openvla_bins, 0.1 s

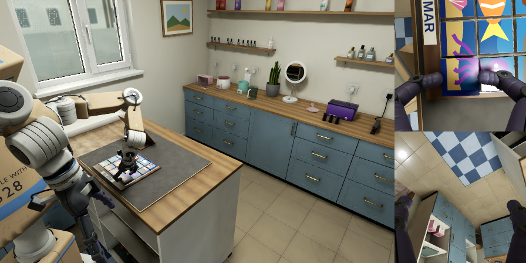R -196 209 512, 29 82 50, -20 -46 86, 126, tips 0 -74 146, 0 74 147. L -372 237 1228, -29 68 68, 68 -35 64, 42, tips 0 30 131, 0 -29 131. Base. Camera 1675, 0 -88 -47

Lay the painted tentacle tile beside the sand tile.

128 128 128 128 128 128 255 128 128 128 128 128 128 128 128 128 128 128 127 56 128 128 128 128 127 128 128 128 128
